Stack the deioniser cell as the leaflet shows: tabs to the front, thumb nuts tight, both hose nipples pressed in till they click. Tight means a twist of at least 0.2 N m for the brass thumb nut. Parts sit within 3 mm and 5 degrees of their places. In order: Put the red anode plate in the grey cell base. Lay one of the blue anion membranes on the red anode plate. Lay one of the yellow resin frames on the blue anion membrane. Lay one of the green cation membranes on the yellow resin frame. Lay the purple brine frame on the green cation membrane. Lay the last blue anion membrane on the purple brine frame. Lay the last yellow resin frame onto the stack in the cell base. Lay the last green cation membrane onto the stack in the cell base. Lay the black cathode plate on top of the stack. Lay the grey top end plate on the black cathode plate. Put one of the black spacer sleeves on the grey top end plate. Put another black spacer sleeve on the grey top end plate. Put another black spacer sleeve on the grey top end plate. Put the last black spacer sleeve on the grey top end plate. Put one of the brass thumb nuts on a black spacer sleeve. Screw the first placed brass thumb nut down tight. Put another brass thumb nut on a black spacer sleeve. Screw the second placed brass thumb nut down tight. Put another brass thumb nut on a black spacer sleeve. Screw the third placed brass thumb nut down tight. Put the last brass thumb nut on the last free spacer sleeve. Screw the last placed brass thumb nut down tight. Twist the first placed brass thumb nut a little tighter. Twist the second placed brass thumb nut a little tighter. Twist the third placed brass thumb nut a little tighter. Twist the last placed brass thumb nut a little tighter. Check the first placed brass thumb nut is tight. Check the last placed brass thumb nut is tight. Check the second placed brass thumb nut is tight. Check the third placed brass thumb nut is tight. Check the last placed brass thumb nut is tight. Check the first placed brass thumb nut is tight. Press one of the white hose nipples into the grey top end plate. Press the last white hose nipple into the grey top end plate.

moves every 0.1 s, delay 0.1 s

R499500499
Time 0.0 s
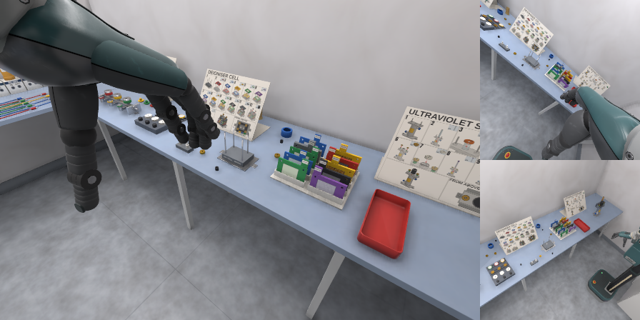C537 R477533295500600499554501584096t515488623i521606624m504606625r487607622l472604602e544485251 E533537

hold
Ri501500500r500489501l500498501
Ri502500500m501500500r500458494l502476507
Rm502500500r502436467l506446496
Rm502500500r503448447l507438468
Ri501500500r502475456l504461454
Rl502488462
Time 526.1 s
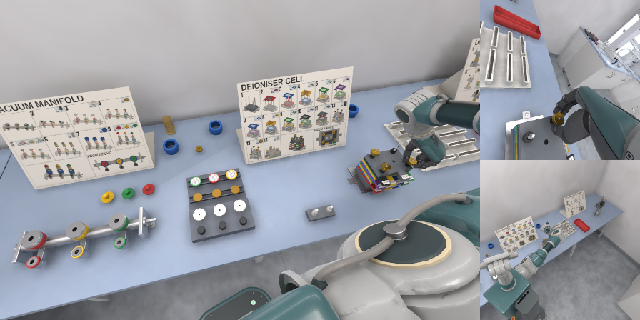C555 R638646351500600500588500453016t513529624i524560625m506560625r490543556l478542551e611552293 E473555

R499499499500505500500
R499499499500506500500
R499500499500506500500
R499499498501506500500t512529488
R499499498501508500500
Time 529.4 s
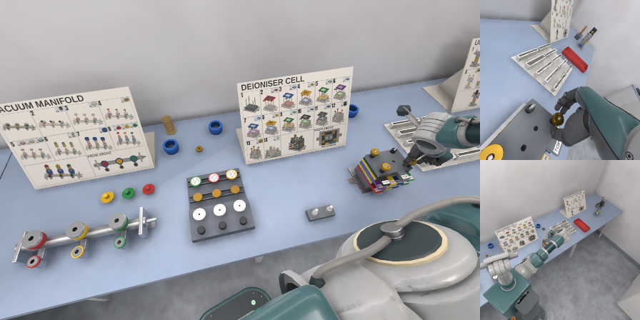C555 R639646351500600500594500534032t515524624i524570625m506570625r490541565l478540559e614539282 E473555

Rr500499501
Rl501499501
hold
R499500500
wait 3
Rt500503500i499498500m500497500
Rt500505500i499496500m500495500
Rm500495500
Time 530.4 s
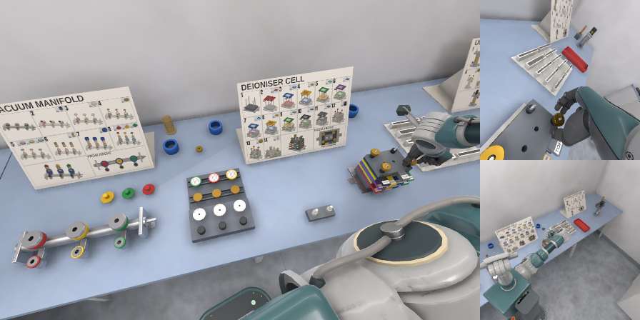C555 R639647351500600500594500534029t515525624i524569625m506569625r490540566l479539560e614539283 E473555

Rt500504500i500496500m500495500
Rt500499500i500496500m500495500
Rt500499500m500495500
Ri500496501m500499500
Ri500496501
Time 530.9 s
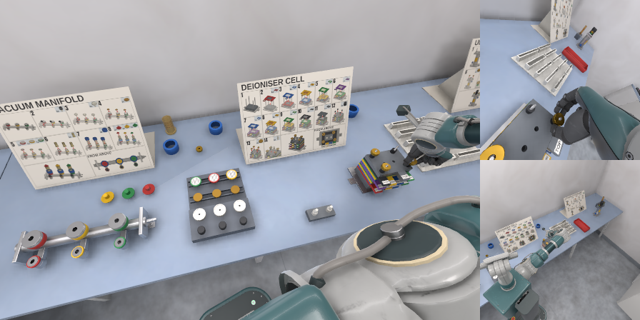C555 R639647351500600500594500533022t515526625i523563625m506562626r490540566l479539560e614539283 E473555

Ri500495500m500501499
Ri500493500
Rt500505499i500497499m500497499
Rt501510498i499495498m500495499r500501498l500500498
Rt501508498i499497498r500500497l501500497
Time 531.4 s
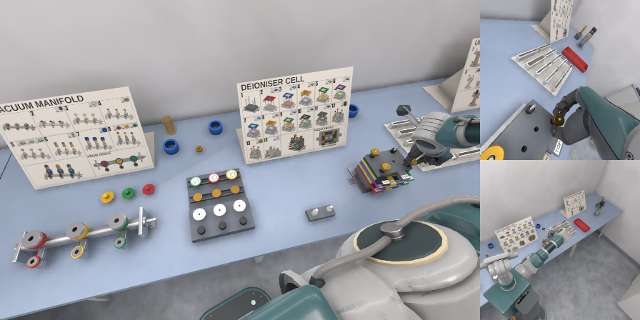C555 R639647351500600500594500533019t515527624i524559626m506562625r490540566l479539560e614539282 E473555

R499499499t501508498i499495498m500495499
Rt501509498i499494498m500495498r500500497l501501497
Rt501511498m500494498r500500497
Rl500500498
Rr500500497l500500498
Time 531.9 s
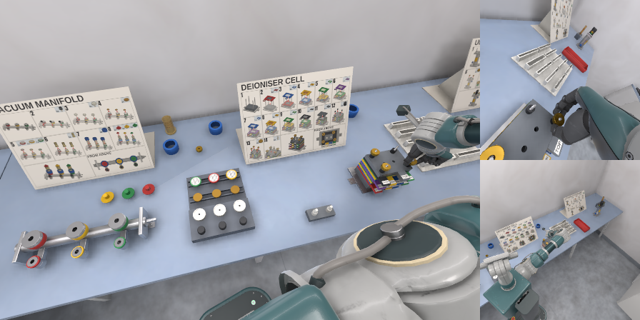C555 R639647351500600500594500534018t515528624i524559626m506561625r490540561l479540555e614539283 E473555

Rl500500498
hold
Rt500505499i499497499m500497499
R499499499500502500500t500501500i500501500m500499500r500500501l500500501
Rt500499500m500501500
R499499498500500500500t500499500i500502500m500502500
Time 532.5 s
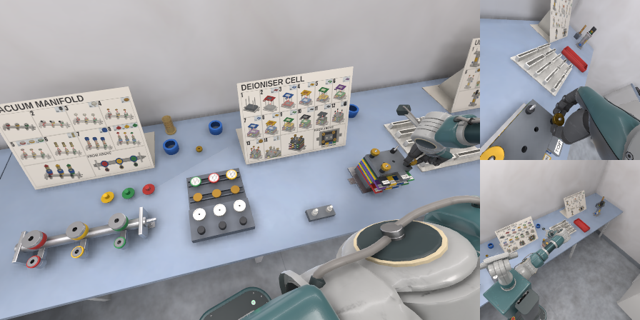C555 R639646351500600500595500532020t515527625i524560626m507562626r491540560l479540554e614539283 E473555

Rt500498500i500502500m500502500
Rt500497500i500503500m500503500
Rt500495500i500510500m500506500r500500502l500500502
Rt500498500i500508500l500500503
Rt500500499
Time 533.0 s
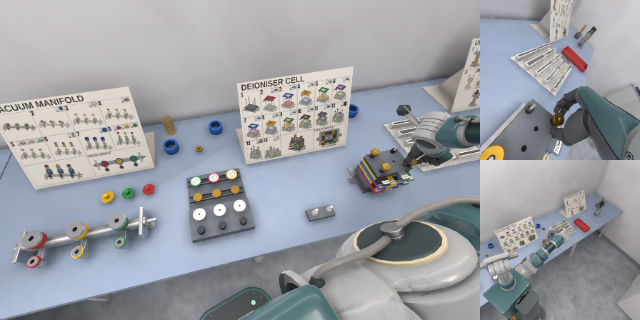C555 R639646351500600500594500533032t515522625i524569626m507569626r491540562l478540556e614539283 E473555

Rt500506500i499494500m500495500r500500505l501499504
Rt500507500
Ri500493499m500494499
Rt500501500i500493500m500494500
Ri500494500m500494500
